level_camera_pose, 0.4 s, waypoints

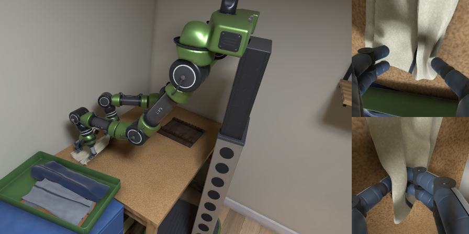R -299 883 1147, -24 97 11, -88 -26 41, 1, tips 0 -24 143, 12 -6 144, -12 -6 144. L -383 898 979, -23 97 11, 86 25 -44, 56, tips 0 37 145, 12 -36 147, -12 -36 147. Base. Camera 939, 7 52 85, 99 -13 0
R425721537476597511412474541001t500500500i500500500m500500500 L404724495477597511586525456056t500500500i500500500m500500500 B500500500

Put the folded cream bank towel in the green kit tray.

R425721537476597511412474541000t500516495i500489493m500489494 L405726494481598510587521456041t500490499i500508499m500509499
